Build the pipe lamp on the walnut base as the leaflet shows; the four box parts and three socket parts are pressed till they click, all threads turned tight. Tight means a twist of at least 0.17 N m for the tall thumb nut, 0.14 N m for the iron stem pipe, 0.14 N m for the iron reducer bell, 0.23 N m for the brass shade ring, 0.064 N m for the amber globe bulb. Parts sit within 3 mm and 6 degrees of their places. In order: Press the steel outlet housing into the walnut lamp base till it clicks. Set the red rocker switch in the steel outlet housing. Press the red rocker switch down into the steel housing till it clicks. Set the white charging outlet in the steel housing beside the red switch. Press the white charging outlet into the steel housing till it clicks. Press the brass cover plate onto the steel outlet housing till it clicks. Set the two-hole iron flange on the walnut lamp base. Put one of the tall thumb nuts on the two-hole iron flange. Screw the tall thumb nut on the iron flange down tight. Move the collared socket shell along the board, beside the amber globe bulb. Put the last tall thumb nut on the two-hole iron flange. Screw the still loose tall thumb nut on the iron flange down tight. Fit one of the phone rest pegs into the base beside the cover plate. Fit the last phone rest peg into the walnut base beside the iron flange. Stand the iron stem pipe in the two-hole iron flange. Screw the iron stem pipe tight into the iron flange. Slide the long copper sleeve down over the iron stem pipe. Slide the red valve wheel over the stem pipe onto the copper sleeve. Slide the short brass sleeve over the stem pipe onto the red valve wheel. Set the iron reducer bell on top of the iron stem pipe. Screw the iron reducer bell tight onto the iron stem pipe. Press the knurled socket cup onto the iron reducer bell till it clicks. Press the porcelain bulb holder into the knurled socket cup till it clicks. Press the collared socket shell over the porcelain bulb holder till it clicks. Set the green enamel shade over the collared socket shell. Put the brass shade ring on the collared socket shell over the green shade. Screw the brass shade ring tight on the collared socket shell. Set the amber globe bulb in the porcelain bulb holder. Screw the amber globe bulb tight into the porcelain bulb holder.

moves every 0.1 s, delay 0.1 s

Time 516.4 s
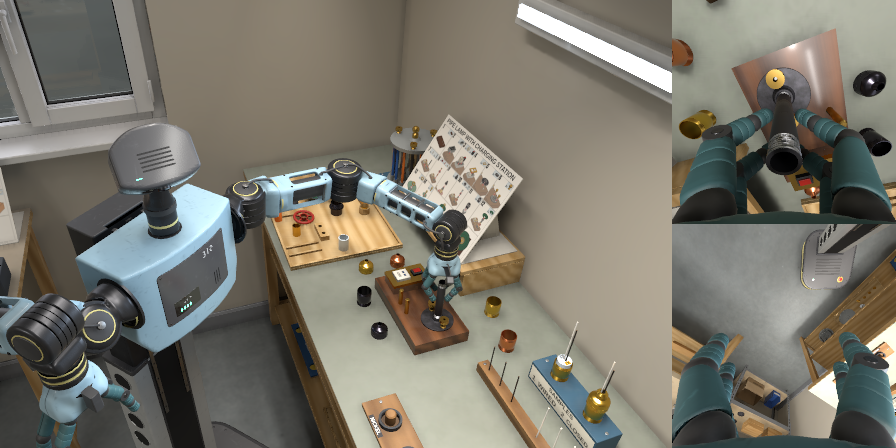C536 R411687373500600500550500586112t519434631i519566631m481566631r481434631e342653399 L571762528500600500402500482024t519520631i519480631m481489628r481509628e506698568

L489499495500429500500m500493503r500509503
L490499493500427500500m500493503r500508503
L491500492500426500500r500506502
L493500490500426500500m500497501
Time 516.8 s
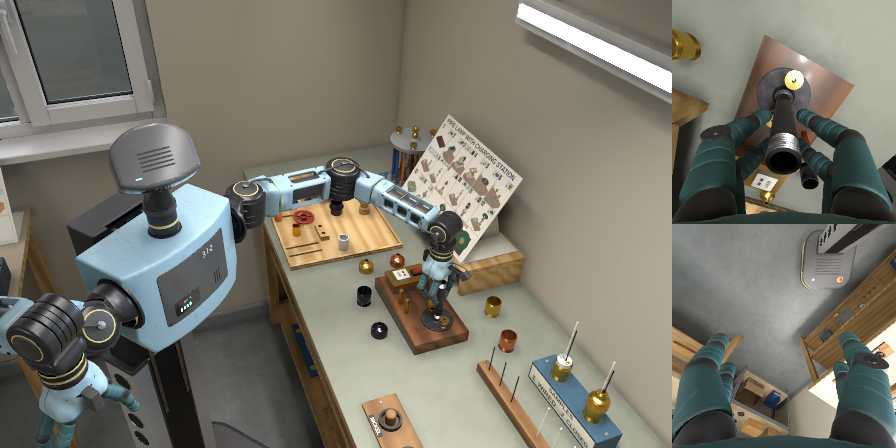C536 R411687373500600500550500586112t519434631i519566631m481566631r481434631e342653399 L568762526500600500437500422025t519521631i519479631m481482631r481517630e505698569

L496500489500426500500m500498500e504498495
L499499488500426500500r500502500
L501499488500426500500
L503499489500426500500
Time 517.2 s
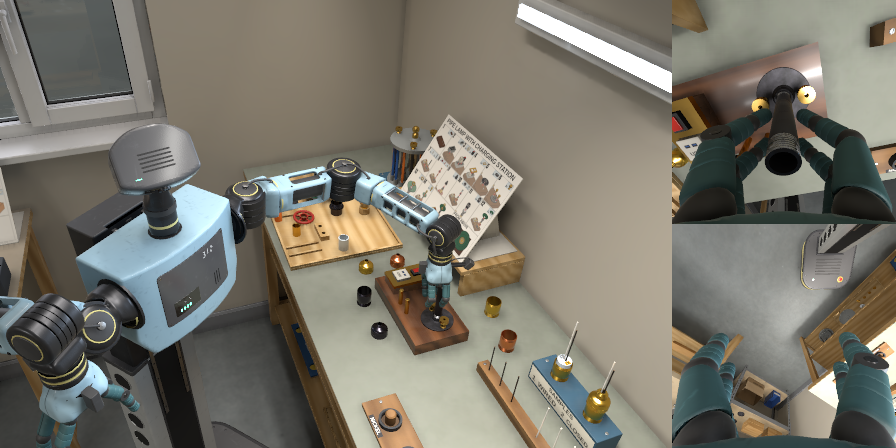C536 R411687373500600500550500586112t519434631i519566631m481566631r481434631e342653399 L567762523500600500517500401025t519521631i519480631m481480631r481520631e505698568

L505499491500426500500
L507499493501426500500
L509499494501426500500
L510499496501426500500
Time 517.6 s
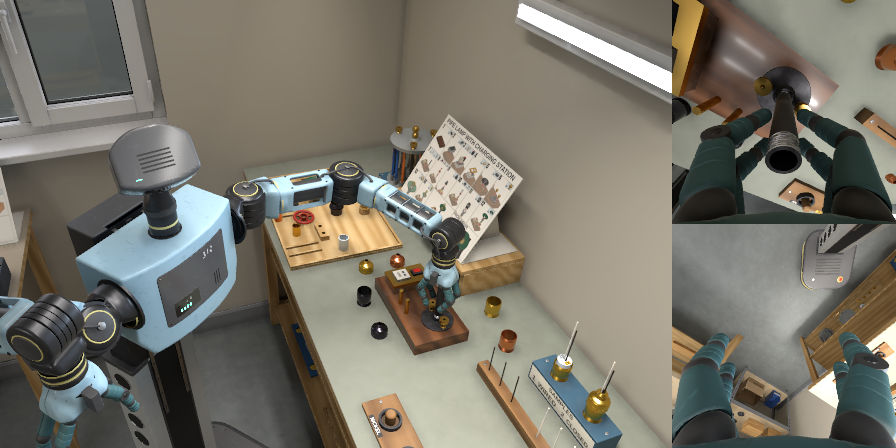C536 R411687373500600500550500586112t519434631i519566631m481566631r481434631e342653399 L569762519499600500590500457025t519521631i519480631m481480631r481521631e508699564

L511500499500427499500
L510500502500427499500e505498491
L510499504500427499500
L509499506500426500500
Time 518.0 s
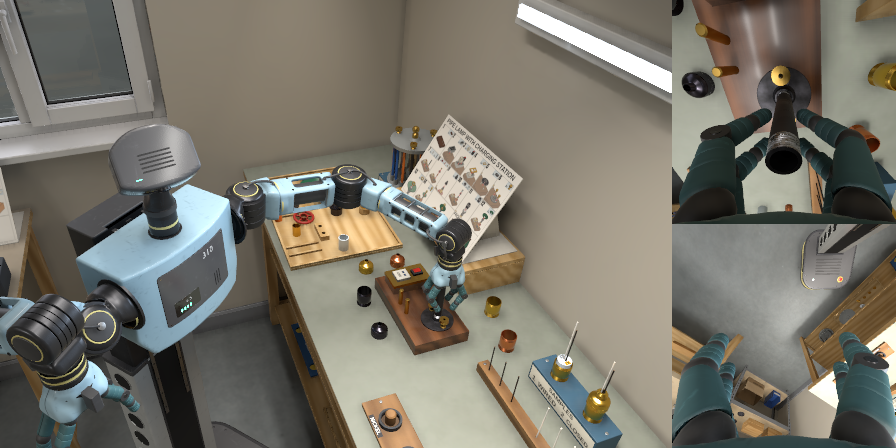C536 R411687373500600500550500586112t519434631i519566631m481566631r481434631e342653399 L573762519500600500596500528025t519521631i519480631m481480631r481521631e509699561

L508499508500426500500
L506500509500426500500
L504499511500426500500
L501499512500426500500
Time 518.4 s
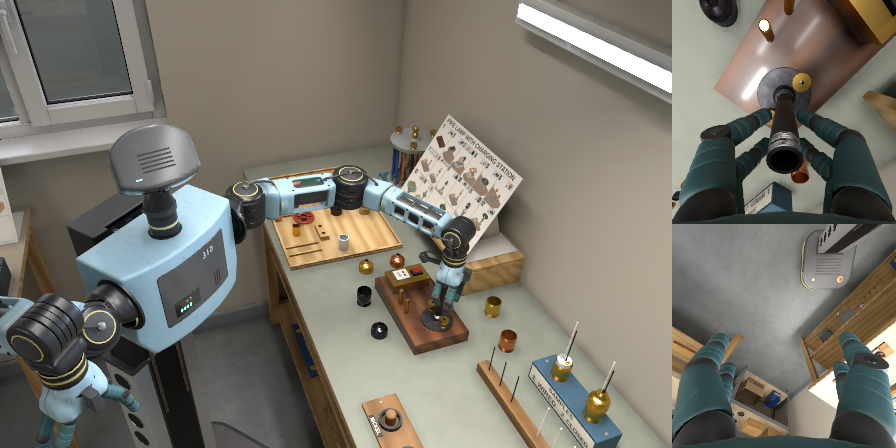C536 R411687373500600500550500586112t519434631i519566631m481566631r481434631e342653399 L576762522500600500532500595025t519521631i519480631m481480631r481521631e509699560

L499499512500426500500
L497499511500433500500
L496499509500445500500
L497499506500462500500
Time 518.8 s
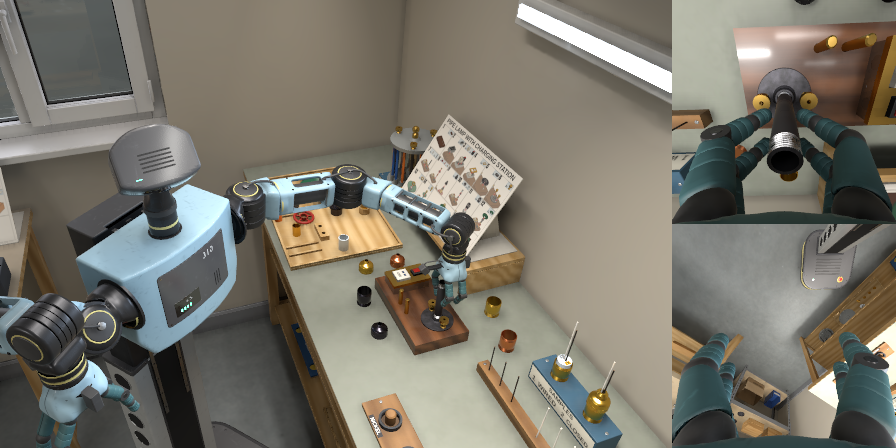C536 R411687373500600500550500586112t519434631i519566631m481566631r481434631e342653399 L576762526500600500457500590025t519521631i519480631m481480631r481521631e508699562

L498500503500479500500
hold
hold
hold
